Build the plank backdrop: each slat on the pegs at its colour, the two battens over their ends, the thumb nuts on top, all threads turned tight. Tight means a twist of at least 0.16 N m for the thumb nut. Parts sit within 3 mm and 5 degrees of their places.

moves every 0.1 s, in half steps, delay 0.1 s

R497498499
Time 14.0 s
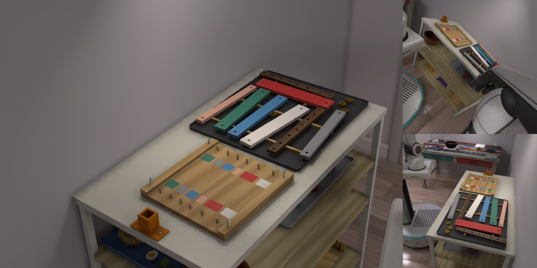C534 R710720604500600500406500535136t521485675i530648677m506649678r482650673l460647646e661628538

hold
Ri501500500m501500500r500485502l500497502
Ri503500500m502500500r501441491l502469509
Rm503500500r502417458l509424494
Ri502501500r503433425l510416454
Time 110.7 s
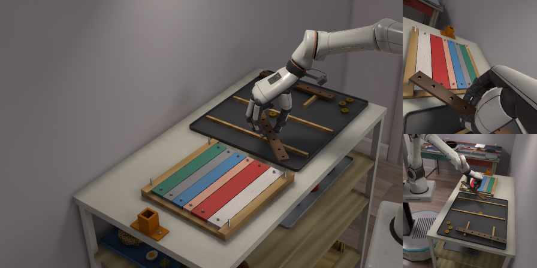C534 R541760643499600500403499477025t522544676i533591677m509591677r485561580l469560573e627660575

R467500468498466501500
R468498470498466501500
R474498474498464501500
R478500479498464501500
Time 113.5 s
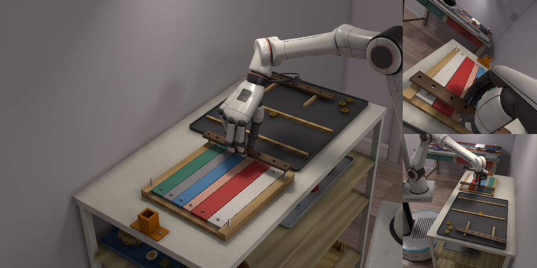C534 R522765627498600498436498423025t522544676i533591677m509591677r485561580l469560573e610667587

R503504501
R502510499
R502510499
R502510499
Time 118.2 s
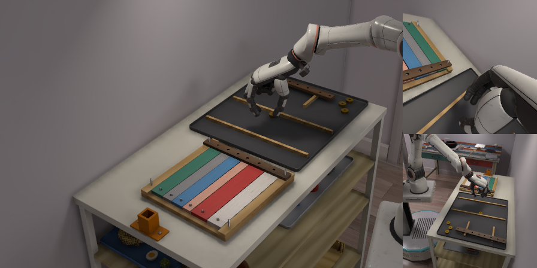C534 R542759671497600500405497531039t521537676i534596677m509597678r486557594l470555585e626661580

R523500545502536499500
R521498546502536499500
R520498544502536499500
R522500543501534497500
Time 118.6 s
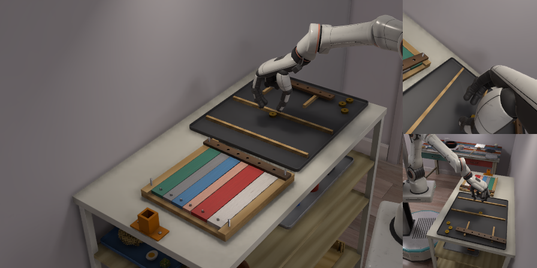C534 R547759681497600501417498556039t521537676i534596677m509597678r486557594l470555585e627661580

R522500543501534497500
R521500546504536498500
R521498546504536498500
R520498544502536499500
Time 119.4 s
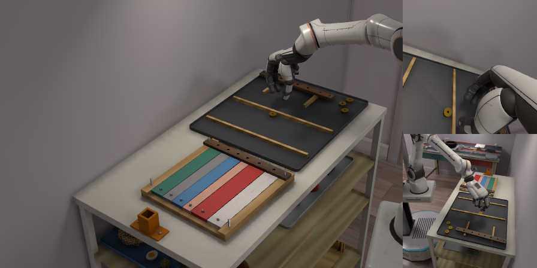C534 R556759701498600501459498591039t521537676i534596677m509597678r486557594l470555585e624663585

R523498545502536499500
R523498545501536497500
R521498546503536497500
R520498544503536497500
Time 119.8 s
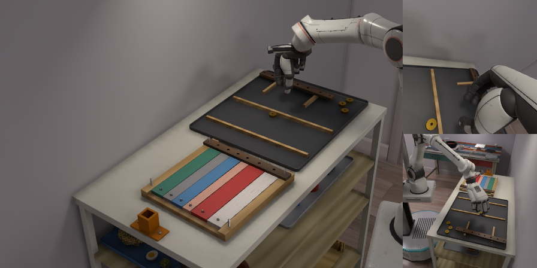C534 R561759712499600502486498599039t521537676i534596677m509597678r486557594l470555585e621666591

R523498545501536497500
R523498545501536497500
R521500546501536497500
R520498544501536497500
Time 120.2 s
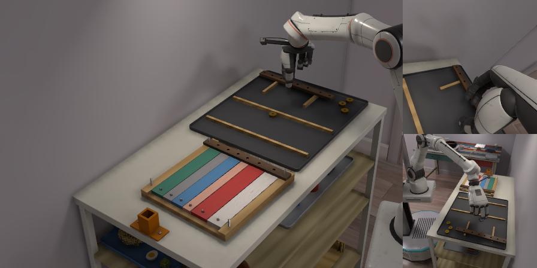C534 R565759722499600502513498599039t521537676i534596677m509597678r486557594l470555585e617670598

R521498541501536497500
R518498538502536499500
R515500533501536497500
R513500527501536497500
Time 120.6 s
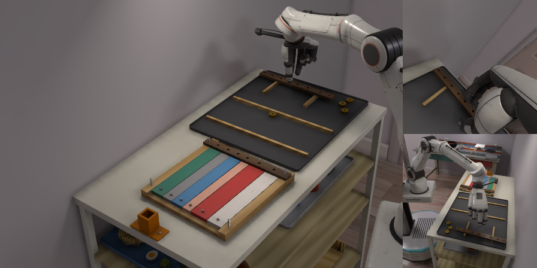C534 R570759731500600502540498592039t521537676i534596677m509597678r486557594l470555585e612677607

R510500524501536497500
R511502521501532497500
R512506525499526498500
R518516534500516500500
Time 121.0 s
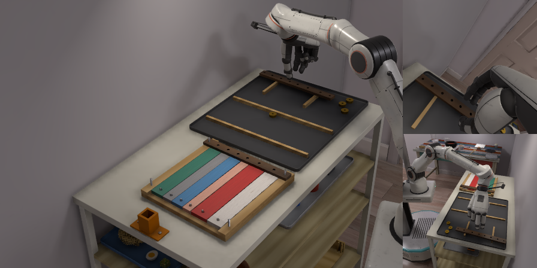C534 R572760737501600502562498578039t521537676i534596677m509597678r486557594l470555585e606686615

R520528537
R514532523
R504530505
R499516498
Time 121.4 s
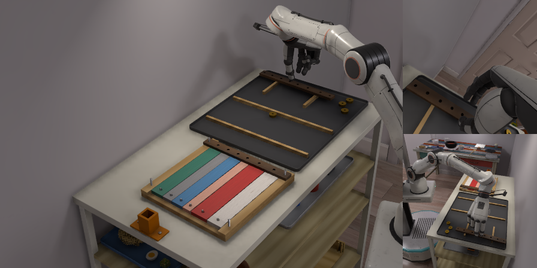C534 R575767744501600502566498575039t521537676i534596677m509597678r486557594l470555585e605695622

hold
R501496497
hold
R501500497
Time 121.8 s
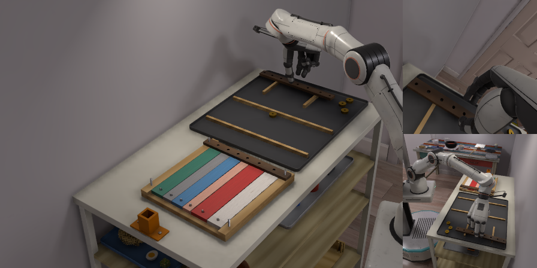C534 R575768744501600502566498575039t521537676i534596677m509597678r486557594l470555585e605695622

R499510498499500498500
R499518498
R499522498
R501518497
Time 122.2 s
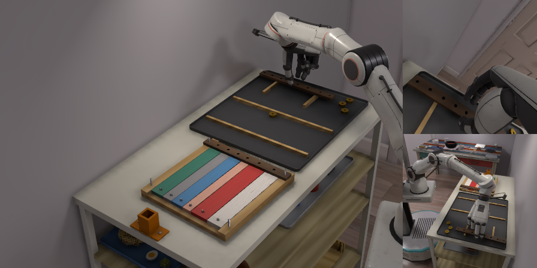C534 R575771744502600501566498575039t521537676i534596677m509597678r486557594l470555585e604696623

R501518497
R501514497
R501508497
hold
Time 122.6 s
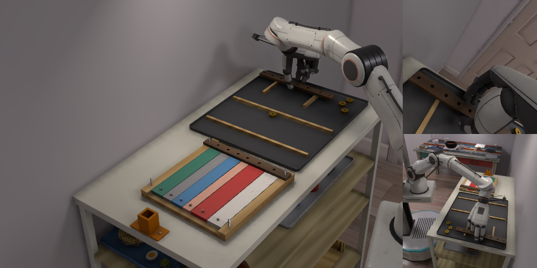C534 R575775744502600501566498575039t521537676i534596677m509597678r486557594l470555585e604697623

hold
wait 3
R500496496
hold
hold
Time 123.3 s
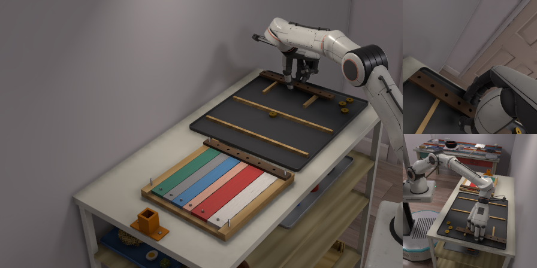C534 R575776743502600501566498575039t521537676i534596677m509597678r486557594l470555585e604696623

hold
Rt500504500i500496500m500495500
Rt500510500i500491500m500489500
Rt500502500i500497500m500498500
Rt500503499m500499499r500500499l500500499
Rt501508498i499499499m499498498r500500496l501500497
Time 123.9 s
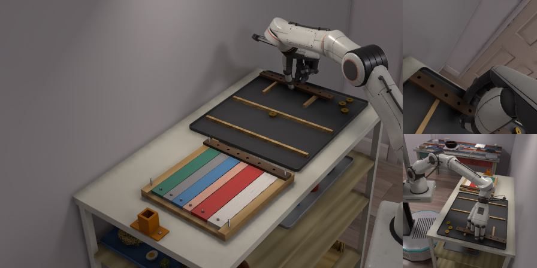C534 R575775743502600501566498575028t521541677i534591678m509591678r486557594l470555585e604696623

Rt501514497i499494499m499493498r500500496l501501496
Rr500500496l501501496
Rr500500496l501501496
Rt501512497i499493498m500493498r500501496
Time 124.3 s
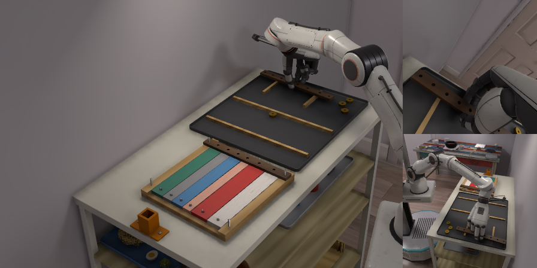C534 R575775743502600501566498575025t522544676i533591678m509591677r486557589l470556581e604696623

Rr500501496l500501497
Rr500501496l500501497
R501496497
R501484497t500513497r499501496l500501497
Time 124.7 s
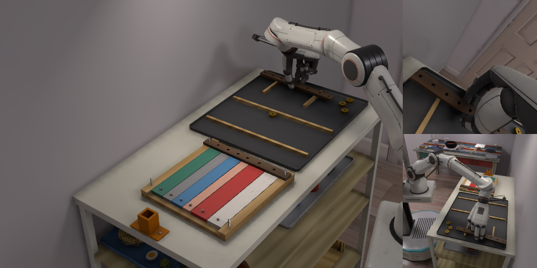C534 R575775743502600501566498575025t522544676i533591678m509590678r486558584l470557576e604696623

R501464497
R497444488
R488432475r500502499l500501499
R475440454
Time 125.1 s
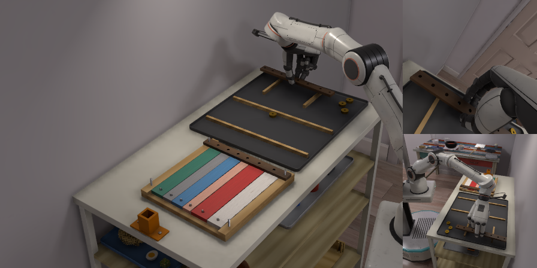C534 R574769743502600502566498575025t521544676i533591678m509590678r486558581l469558573e604695622

R463462431
R454480415r500502499
R451490407
R448498405499498498500
